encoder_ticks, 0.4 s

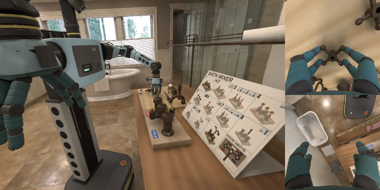R joints -34 85 60 116 -82 116 113, 345 -428 304, 0 0 -100, 0 100 0, 112, tips 19 -66 131, 19 66 131, -19 66 131, -19 -66 131. L joints 70 87 -94 107 81 -67 -73, 380 427 39, 0 0 -100, 10 99 0, 52, tips 18 35 131, 19 -34 131, -19 -34 131, -19 35 131. Torso joints 650. Base. Camera 586 -578 416, -30 89 -36, 95 29 -7
1662,3014,2734,3363,1115,3363,3339,112,19,-66,131,19,66,131,-19,66,131,-19,-66,131,2843,3035,976,3270,2974,1285,1213,52,18,35,131,19,-34,131,-19,-34,131,-19,35,131,650,0,0,2048

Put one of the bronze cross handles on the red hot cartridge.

1661,3012,2733,3364,1113,3361,3338,112,19,-66,131,19,66,131,-19,66,131,-19,-66,131,2914,2962,1025,3361,2981,1155,1336,38,18,27,130,19,-21,129,-19,-22,129,-19,21,129,652,0,0,2048
